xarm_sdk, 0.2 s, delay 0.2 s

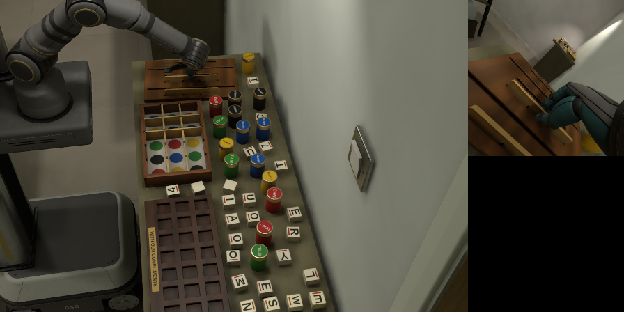R 474 83 29, 1 7 -100, 9 99 7, 0, tips 13 33 104, 18 45 105, 4 46 105. Base. Camera 338 -1231 1139, 14 66 -74, 98 -18 3
arm.set_servo_cartesian([474.0, 83.0, 29.3, 176.0, 0.3, 174.6])
arm.set_gripper_position(3)
arm.move_thumb(13.0, 32.8, 104.3)
arm.move_index(18.3, 45.3, 105.4)
arm.move_middle(3.5, 46.1, 104.9)
base.move(0.0, 0.0, 0.0)

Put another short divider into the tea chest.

arm.set_servo_cartesian([472.9, 78.0, 67.4, 176.0, 0.3, 174.6])
arm.set_gripper_position(0)
arm.move_thumb(13.7, 39.7, 102.1)
arm.move_index(17.0, 39.1, 103.7)
arm.move_middle(3.5, 43.0, 104.2)
base.move(0.2, 0.2, 0.0)
